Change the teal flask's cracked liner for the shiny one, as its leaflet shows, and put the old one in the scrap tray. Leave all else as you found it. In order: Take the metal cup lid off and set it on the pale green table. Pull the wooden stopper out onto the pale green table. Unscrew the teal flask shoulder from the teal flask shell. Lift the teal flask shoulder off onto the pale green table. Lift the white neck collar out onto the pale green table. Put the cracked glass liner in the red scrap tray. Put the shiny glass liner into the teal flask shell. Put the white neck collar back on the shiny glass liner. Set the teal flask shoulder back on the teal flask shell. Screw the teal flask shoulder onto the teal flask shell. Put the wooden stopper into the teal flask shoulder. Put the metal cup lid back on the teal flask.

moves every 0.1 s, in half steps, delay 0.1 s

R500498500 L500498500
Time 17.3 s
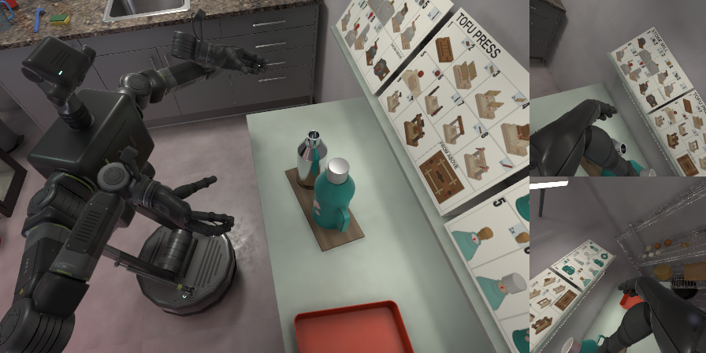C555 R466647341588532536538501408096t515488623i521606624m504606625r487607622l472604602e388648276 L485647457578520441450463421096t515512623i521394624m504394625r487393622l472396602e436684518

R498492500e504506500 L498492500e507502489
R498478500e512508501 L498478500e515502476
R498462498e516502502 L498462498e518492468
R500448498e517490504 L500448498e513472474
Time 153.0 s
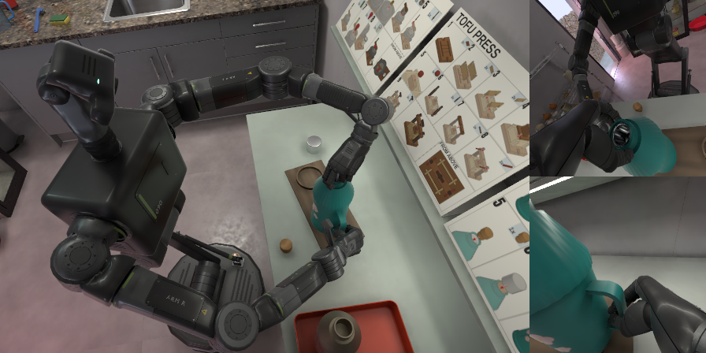C555 R549738365488571570599500517000t514537624i523546624m506547625r490541561l479540555e471680282 L541690383500600499573501568047t520485624i523422625m506424625r490457555l478458551e499644440

L498500501502522499500
L498500501502518501500t492461488
Rt500506499
Lt489461488
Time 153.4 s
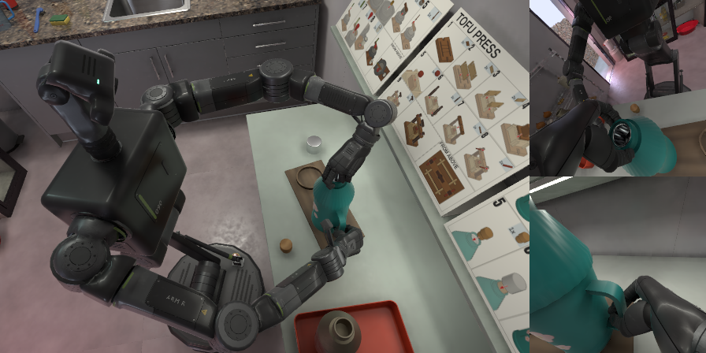C555 R549738365488571570599500517000t515537624i523546624m506547625r490541561l479540555e471680282 L542690382500600499579501562047t521485624i523422625m505425625r490457555l478458551e500644436

hold
Rt500507498
Lt494464490i500519496m501516495
Lt494484497i500509499m501507498
Lt499500500i499500500m500499500
Lt499501500i500499500
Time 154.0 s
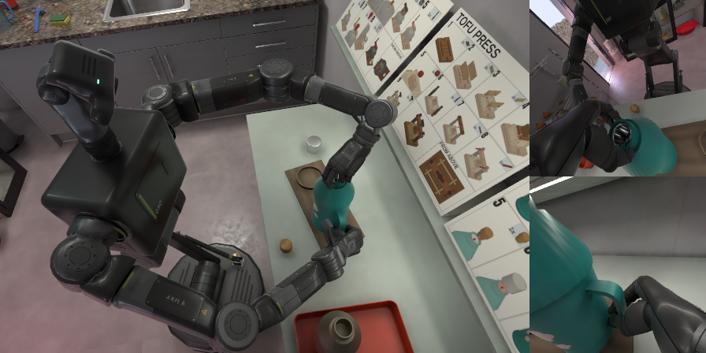C555 R549738365488571570599500517000t515537624i523546624m506547625r490541561l479540555e471680282 L542690383500600500579501562048t522486624i523422625m505425625r490457555l478458551e500644436

Rt501507498 Lt499501500i500498500m500498500
Lt500501500i500497500m500498500
Rt501506499 L496498499501502498500t501502500i500496500m500497500
Lt498505500i500494500m501492500r500502504l500501504
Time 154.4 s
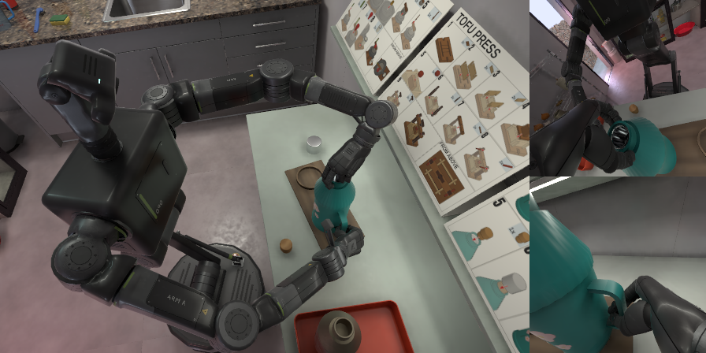C555 R549738365488571570599500517000t515539624i524547625m506547625r490541561l479540555e471680282 L541691383499600500580500560054t521490624i522419625m505422625r490457555l478458551e500644436

Lt496503500i501496500m501494500l500501503
Lt495501500i501499500r500502507l501502505
Lt497499500r500500504l500500503
L496478499500492500500t498498500m501500500r500500502l500500503
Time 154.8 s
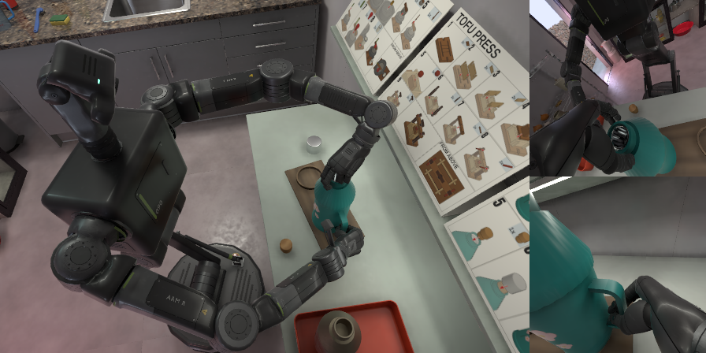C555 R549738365488571570599500517000t515539624i524547625m506548626r490541561l479540555e471681282 L541691383500600500580500560062t517493624i523415625m506416625r490459561l478460555e500644436

L496454499500482500500r500500502l500500502
L482446497502460501500e489474543
L462458496505436505500r500500502l501500501e474478576
L433478488507418512500r500500502l501500501e459488599
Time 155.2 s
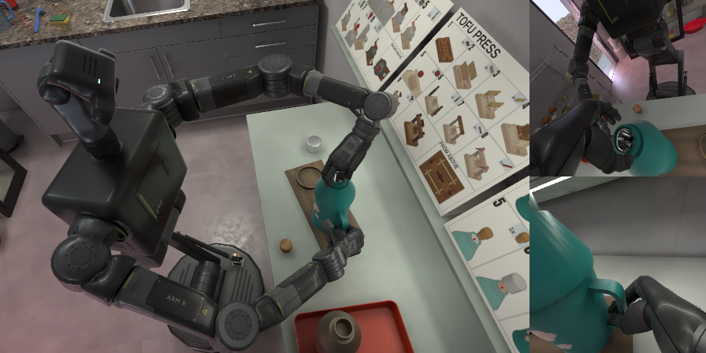C555 R549738365488571570599500517000t515539624i524547625m506548626r490541561l479540555e471680282 L540683383499600501568500573061t515491624i524415625m507416625r490459564l478460558e497640445

L407496477507412519500e450492601
L394518461506412522500r500501501l500501501
L397536450503410526500
L412558443500410525500
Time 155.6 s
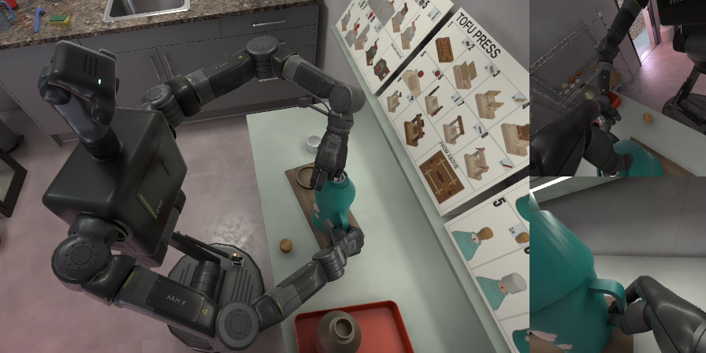C555 R549738365488571570599500517000t515539624i524547625m506548626r490541561l479540555e471681282 L522684378486599503516500599060t515491624i524415625m507416625r490460566l479461559e488639462

Rt501504499i500502500m500501499 L427576441496410522500e474498536
Rt501505498i499498499m500498498 L444580448494418515500e485490519
Rm500497499 L459572458493432511500e498490501
L469566469494442507500e503502497
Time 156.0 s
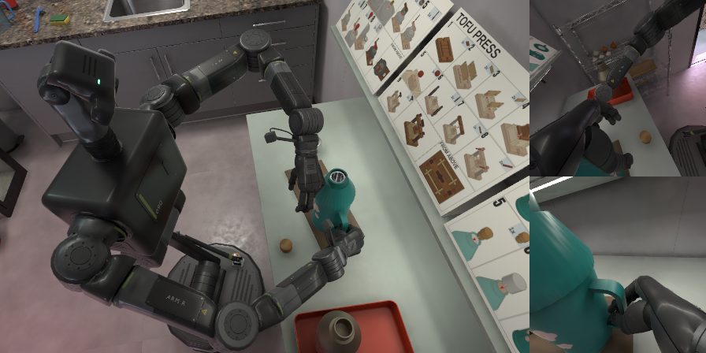C555 R549738365488571570599500517000t515540624i524548625m506549625r490541561l479540555e471681282 L509698367475596489459500591060t515491624i524415625m507416625r490460566l479461559e485639466

L474566472497444505500e510528492
L477574477497444505500
Ri500501500m500500499 L483570479495444503500
Ri500497499m500498499 L486580482496440501500
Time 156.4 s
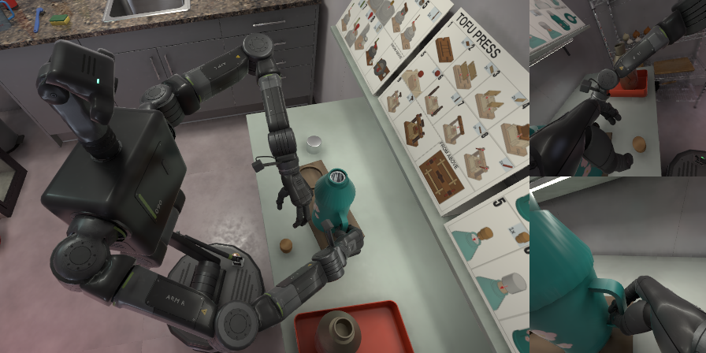C555 R549738365488571570599500517000t515539624i524548625m506548626r490541561l479540555e471681283 L505712362477595478428499570060t515491624i524415625m507416625r490460566l479461559e486647465

L488594482496428501500
Ri499496499 L490600485496422499500
Ri499501500m499500499 L492588490498432499500
L495560495499450498500
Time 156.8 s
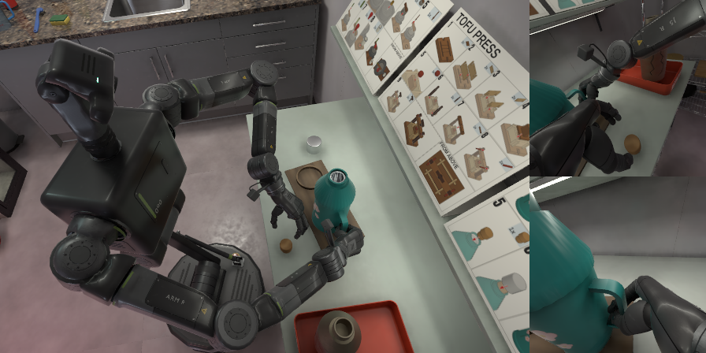C555 R549738365488571570599500517000t515540624i524548625m507548626r490541561l479540555e471681283 L503731359489594467405500530060t515491624i524415625m507416625r490460566l479461559e486671458

Ri499497499m500497499 L498532499
L498510499501490498500
hold
Ri499501500m499500499
